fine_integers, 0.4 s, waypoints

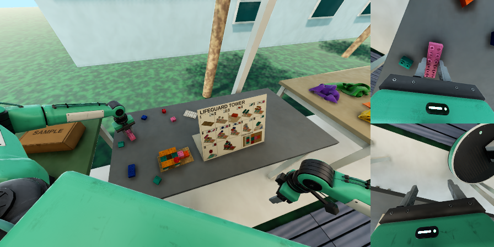R 362 -325 79, 0 -1 -100, -84 54 -1, 80. L 506 494 33, 0 0 -100, 83 -55 0, 30. Base. Head 15 48. Camera 130 21 669, 65 17 -74, 26 -97 0
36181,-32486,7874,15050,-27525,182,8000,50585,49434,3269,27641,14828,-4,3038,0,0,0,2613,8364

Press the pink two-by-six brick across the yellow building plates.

36164,-32576,7846,15248,-27447,290,8000,48907,45476,9272,27575,14919,18,2039,-14,22,-2,2591,8364
